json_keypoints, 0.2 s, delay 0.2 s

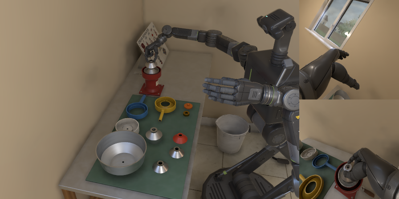R 499 -578 227, 14 60 -79, 98 -22 0, 15, tips 15 25 124, 15 67 126, 7 44 67, -10 41 60, -22 40 55. L 414 307 602, 66 -75 -10, -72 -59 -36, 96, tips 15 12 123, 21 -106 124, 4 -106 125, -13 -107 122, -28 -104 102. Base. Camera 718 999 1064, -10 -80 -59, -99 15 -3
{"right": {"points": [482.6, -650.6, 320.9, 481.9, -574.4, 226.6, 516.0, -582.0, 226.6], "thumb": [15.1, 25.3, 124.4], "index": [14.9, 66.7, 125.7], "middle": [6.8, 43.7, 67.3], "ring": [-9.6, 41.0, 59.8], "little": [-21.6, 40.4, 54.5]}, "left": {"points": [335.4, 397.1, 613.6, 372.3, 273.5, 580.4, 456.2, 341.5, 622.7], "thumb": [15.0, 12.0, 123.1], "index": [21.1, -105.6, 124.2], "middle": [4.0, -106.2, 125.3], "ring": [-12.6, -106.9, 121.5], "little": [-28.1, -104.4, 102.2]}, "base": [0.0, 0.0, 0.000]}

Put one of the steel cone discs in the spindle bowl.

{"right": {"points": [482.9, -650.2, 288.8, 489.5, -575.6, 194.5, 509.0, -579.9, 194.6], "thumb": [15.5, 30.7, 123.4], "index": [15.4, 61.9, 124.8], "middle": [6.7, 44.6, 67.0], "ring": [-9.7, 41.0, 59.8], "little": [-21.3, 40.6, 54.6]}, "left": {"points": [335.7, 397.0, 613.6, 372.6, 273.3, 580.5, 456.5, 341.4, 622.5]}, "base": [0.0, 0.1, 0.000]}
